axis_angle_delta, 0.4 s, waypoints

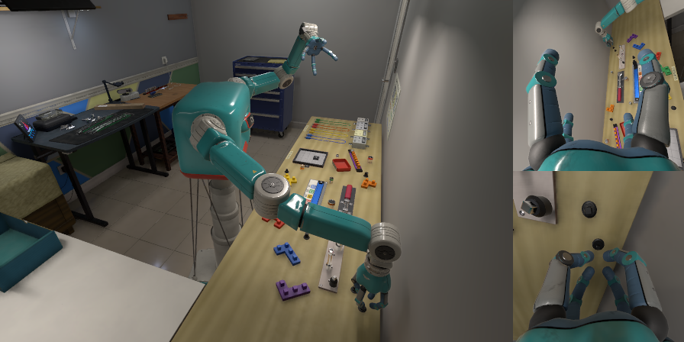R 522 -605 56, 0 -1 -100, 65 -76 1, 22, tips 0 -18 123, 18 0 123, 0 18 123, -18 0 123. L 429 177 546, 20 -89 -42, -97 -24 5, 126, tips 0 73 123, 73 0 123, 0 -73 123, -73 0 123. Base. Camera 275 -1084 745, -8 85 -52, 100 9 -2

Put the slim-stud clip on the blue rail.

right position: 0.1 0.8 -3.5; rotation: 0.02 0.00 1.00 23.7; gripper: 2.3; thumb: 0.0 0.0 0.0; index: 0.0 0.0 0.0; middle: 0.0 0.0 0.0; ring: 0.0 0.0 0.0
left position: 0.0 0.0 0.0
base: 0.0 0.0 0.0
